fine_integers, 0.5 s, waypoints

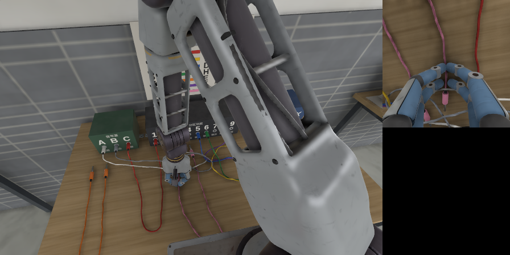R 569 172 15, -3 0 -100, 14 99 -1, 0, tips 18 -6 147, 18 7 147, -18 10 146, -18 -13 146. Base. Head -10 47. Camera 250 176 637, 68 -12 -73, -17 -99 0
56911,17192,1488,-2108,-31053,80,0,1800,-598,14731,1842,676,14722,-1842,993,14615,-1842,-1329,14629,0,0,0,-1713,8162

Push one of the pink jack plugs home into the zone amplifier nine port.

53037,19022,1446,-2812,-31012,243,0,1835,7,14646,1842,56,14618,-1842,233,14627,-1842,-534,14643,-2,-6,-5,-1705,8166
